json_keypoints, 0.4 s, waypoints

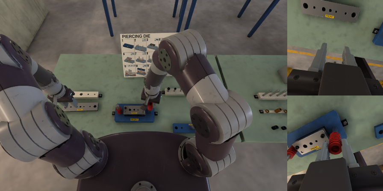R 348 -42 1009, 0 0 -100, -27 -96 0, 31. L 329 377 1055, 0 0 -100, 0 -100 0, 39. Base. Head -1 61. Camera 7 1 1727, 48 -1 -88, -1 -100 0
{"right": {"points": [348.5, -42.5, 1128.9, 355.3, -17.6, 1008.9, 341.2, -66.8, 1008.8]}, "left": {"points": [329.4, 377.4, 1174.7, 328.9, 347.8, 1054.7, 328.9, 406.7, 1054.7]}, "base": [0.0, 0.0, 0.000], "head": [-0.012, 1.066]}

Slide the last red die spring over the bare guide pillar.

{"right": {"points": [347.3, -42.4, 1072.4, 350.6, -32.4, 952.4, 344.9, -52.4, 952.4]}, "left": {"points": [329.6, 377.3, 1174.7, 329.1, 347.7, 1054.7, 329.1, 406.6, 1054.7]}, "base": [0.1, 0.0, 0.000], "head": [-0.013, 1.066]}
